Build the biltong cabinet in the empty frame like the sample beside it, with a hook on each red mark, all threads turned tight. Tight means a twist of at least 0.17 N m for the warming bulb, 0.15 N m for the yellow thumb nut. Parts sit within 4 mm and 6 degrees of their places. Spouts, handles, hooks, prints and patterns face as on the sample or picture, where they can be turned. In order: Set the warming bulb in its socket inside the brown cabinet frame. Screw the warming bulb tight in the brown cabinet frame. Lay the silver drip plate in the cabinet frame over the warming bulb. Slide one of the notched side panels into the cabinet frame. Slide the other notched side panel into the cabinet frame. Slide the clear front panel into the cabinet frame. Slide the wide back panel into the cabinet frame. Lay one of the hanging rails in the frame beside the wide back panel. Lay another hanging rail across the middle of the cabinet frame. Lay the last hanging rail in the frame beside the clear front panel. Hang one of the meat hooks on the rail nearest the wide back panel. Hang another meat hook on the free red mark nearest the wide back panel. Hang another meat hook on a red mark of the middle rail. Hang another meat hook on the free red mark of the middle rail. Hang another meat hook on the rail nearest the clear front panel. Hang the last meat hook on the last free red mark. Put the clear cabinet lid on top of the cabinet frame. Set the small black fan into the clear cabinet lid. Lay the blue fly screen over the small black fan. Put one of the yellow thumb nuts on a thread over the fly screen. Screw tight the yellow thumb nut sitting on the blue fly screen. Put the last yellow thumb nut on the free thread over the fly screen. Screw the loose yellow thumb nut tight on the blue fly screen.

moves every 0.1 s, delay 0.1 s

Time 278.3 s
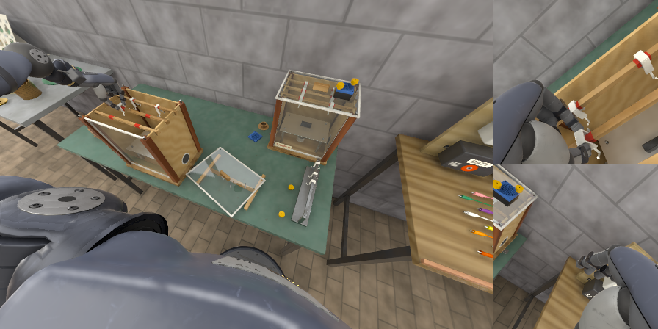C556 R619537305500600500536500593096t515488623i521606624m504606625r487607622l472604602e616503203 L379598384500600503462503407006t515469624i516441625m506455563r490457556l478458551e367539283 E521556

L500506499
L499506500
L500505500
hold
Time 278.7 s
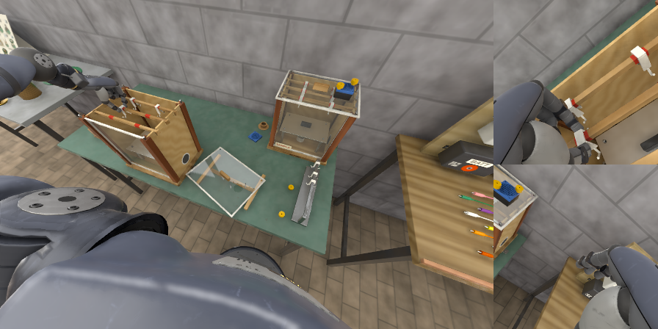C556 R619537305500600500536500593096t515488623i521606624m504606625r487607622l472604602e616503203 L379600384500600503462503408006t515469624i516441625m506455563r490457556l478458551e367540283 E521556

hold
Lt502490497i501509497
L500500501t501496499i501504499
Lt500501500i500499500
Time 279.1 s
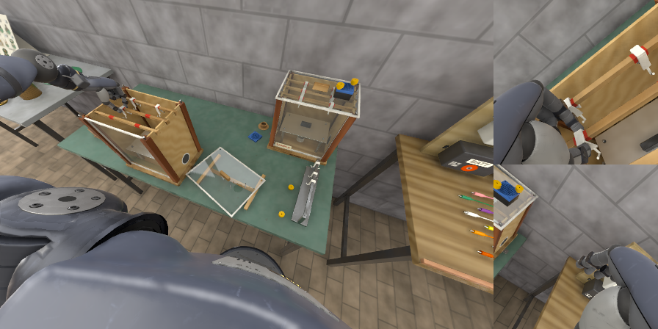C556 R619537305500600500536500593096t515488623i521606624m504606625r487607622l472604602e616503203 L379601384500600503462503407006t515469624i516441625m506455563r490457556l478458551e367540283 E521556

L500499500t500502500i500498500
Lt500503500i500497500
Li500498500
Li500498500m500500501
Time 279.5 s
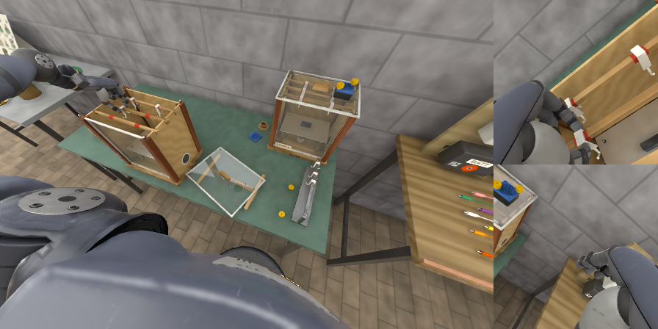C556 R619537305500600500536500593096t515488623i521606624m504606625r487607622l472604602e616503203 L379600384500600503462502408010t515472624i516439625m506455563r490457556l478458551e367540283 E521556

Lt500499500i499497500m500500502r500502504l500500503
L500498500i499497500m500501507r500501504l501502505
L500493500m500501504r500503504l501503504
L500486500m500501507r500501505l501502504
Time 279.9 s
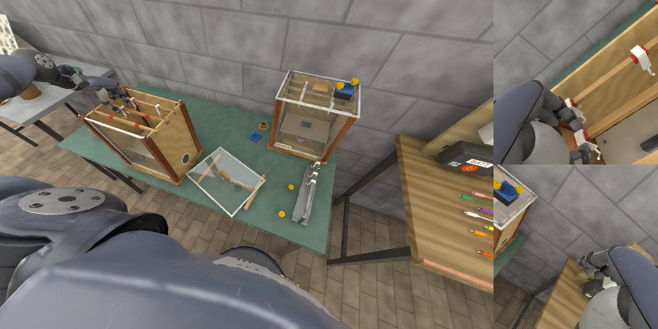C556 R619537305500600500536500593096t515488623i521606624m504606625r487607622l472604602e616503203 L379600384500600503462503408012t515472624i515436625m507456565r490459559l478459554e367540283 E521556

L500478500m500500505r500501505l500502503
L500471500m500500505r500499503l500500503
L500464500r500500502l500500502
L500461499
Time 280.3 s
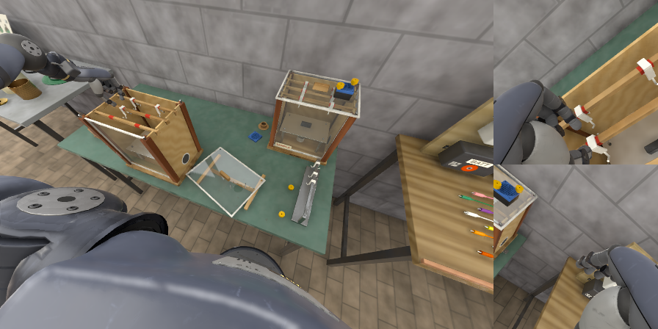C556 R619537305500600500536500593096t515488623i521606624m504606625r487607622l472604602e616503203 L379591384500600503462503407011t515472624i515435625m507457572r490460565l479461558e367538282 E521556

L500465499m500500501
L500471500
L500479500
L500487500
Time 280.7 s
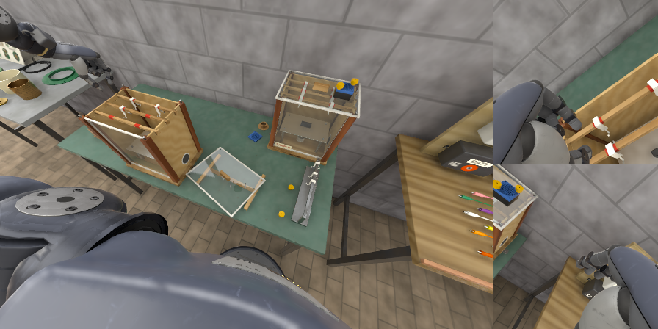C556 R619537305500600500536500593096t515488623i521606624m504606625r487607622l472604602e616503204 L379576384500600503462503407011t515472624i515435625m507457574r490460566l479461559e367538283 E521556

L500494500
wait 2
L500500500
hold
L502501500500500499500
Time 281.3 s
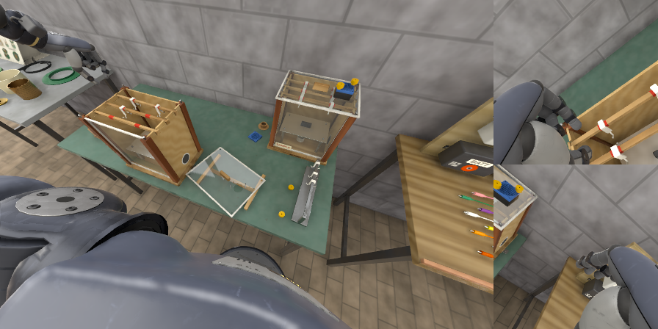C556 R619537305500600500536500593096t515488623i521606624m504606625r487607622l472604602e616503203 L379573384500600503462503407011t515472624i515435625m507457574r490460566l479461559e367539283 E521556

L507504501499501498500
L514508503498502496500
L523513504497504494500
L532516505496505492500
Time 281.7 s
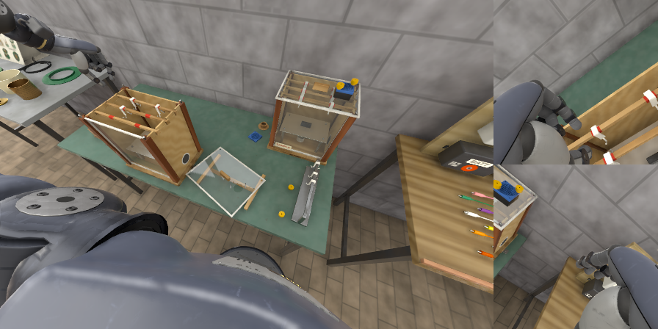C556 R619537305500600500536500593096t515488623i521606624m504606625r487607622l472604602e616503204 L383575384504600501460502408011t515472624i515435625m507457574r490460566l479461559e368540285 E521556

L541517506495506491500
L550516506494508491500
L559515505493510490500e510529527
L569513504493512489500e515527530
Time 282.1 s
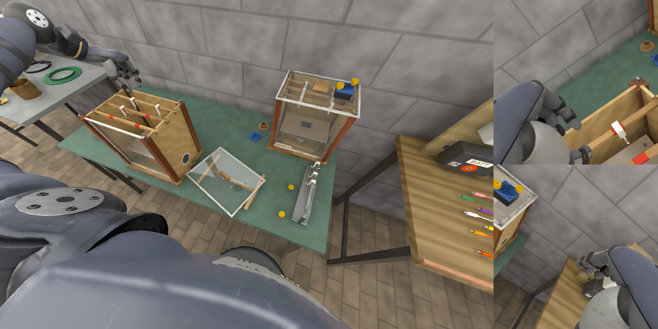C556 R619537305500600500536500593096t515488623i521606624m504606625r487607622l472604602e616503203 L403582386517598491451501413011t515472624i515435625m507457574r490460566l479461559e370549292 E521556

L576508502493513490500e520525533
L582503498493515491500e525523536
L586500495494518492500e531521539
L588498492496520495500e536518539
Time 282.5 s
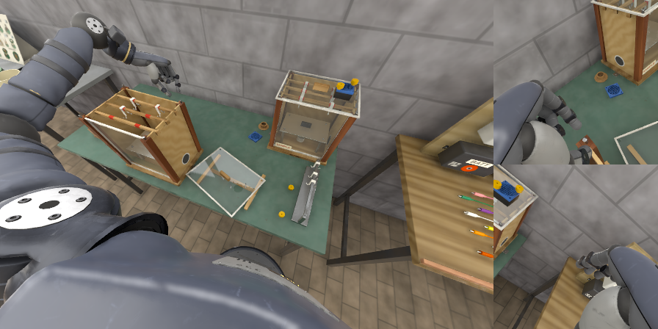C556 R619537305500600500536500593096t515488623i521606624m504606625r487607622l472604602e616503203 L437585386527593476434500425011t515472624i515435625m507457574r490460566l479461559e379560306 E521556

L588499490499522497500e541515539
L586500487503523499500
L585499483505524500500
L584496479507524500500
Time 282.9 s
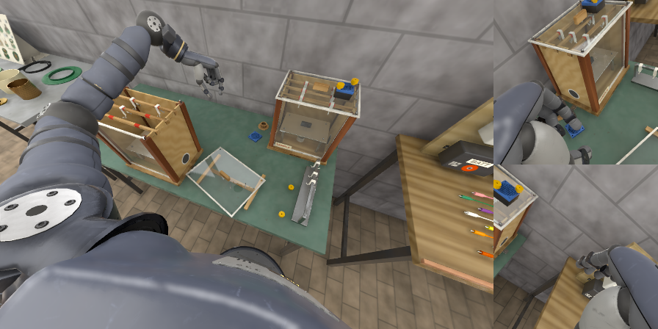C556 R619537305500600500536500593096t515488623i521606624m504606625r487607622l472604602e616503203 L474585380520593468413503451011t515472624i515435625m507457574r490460566l479461559e396566323 E521556

L581494474508524500500
L577492469509523500500
L573490466509522500500
L567488463509521500500
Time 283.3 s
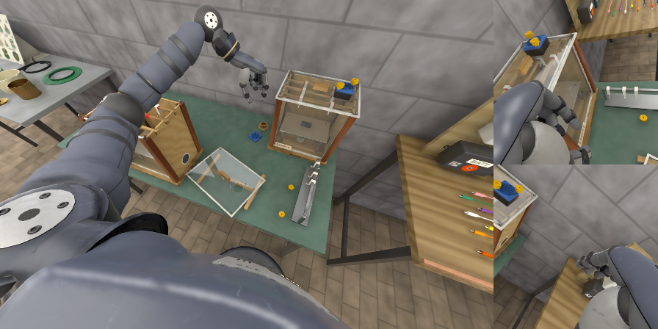C556 R619537305500600500536500593096t515488623i521606624m504606625r487607622l472604602e616503203 L508582368509596474401506485011t515472624i515435625m507457574r490460566l479461559e419569335 E521556

L561488461509521500500
L554488461510519501500e549496506
L548488462509517500500
L541489464508515500500
